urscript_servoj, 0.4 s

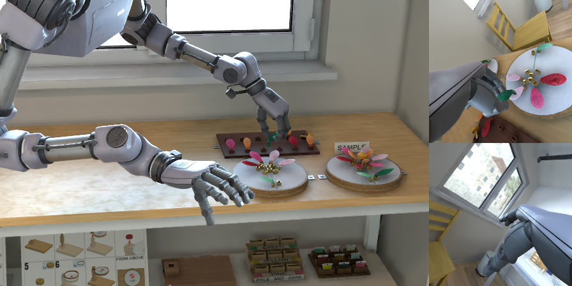R joints -32 2 134 137 28 -134, 406 -235 252, 67 -20 -71, 67 -25 70, 96, tips 15 -12 123, 26 105 124, 5 106 125, -16 106 122, -40 102 103. L joints -24 46 101 43 -36 -16, 376 488 103, 6 16 -99, -93 36 0, 19, tips 15 -29 124, 22 -63 125, 5 -63 125, -12 -43 55, -28 -40 51. Torso joints 652. Base. Camera 668 -1424 930, -22 89 -41, 97 25 2
servoj([-0.5563, 0.0389, 2.3369, 2.3908, 0.4968, -2.3389]) # right
rq_move(0) # right
set_thumb([0.015, -0.012, 0.123]) # right
set_index([0.026, 0.105, 0.124]) # right
set_middle([0.005, 0.106, 0.125]) # right
set_ring([-0.016, 0.106, 0.122]) # right
set_little([-0.040, 0.102, 0.103]) # right
servoj([-0.4112, 0.7970, 1.7668, 0.7548, -0.6350, -0.2846]) # left
rq_move(205) # left
set_thumb([0.015, -0.029, 0.124]) # left
set_index([0.022, -0.063, 0.125]) # left
set_middle([0.005, -0.063, 0.125]) # left
set_ring([-0.012, -0.043, 0.055]) # left
set_little([-0.028, -0.040, 0.051]) # left
set_torso([0.652])
set_base([0.000, 0.000, 0.0000])

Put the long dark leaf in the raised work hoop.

servoj([-0.5562, 0.0420, 2.3369, 2.3939, 0.4978, -2.3380]) # right
servoj([-0.1963, 0.5725, 1.7907, 0.8553, -0.9530, -0.8226]) # left
rq_move(244) # left
set_thumb([0.018, -0.050, 0.117]) # left
set_index([0.021, -0.053, 0.121]) # left
set_middle([0.005, -0.053, 0.121]) # left
set_ring([-0.012, -0.043, 0.056]) # left
set_little([-0.027, -0.040, 0.051]) # left
set_base([0.000, 0.000, 0.0001])
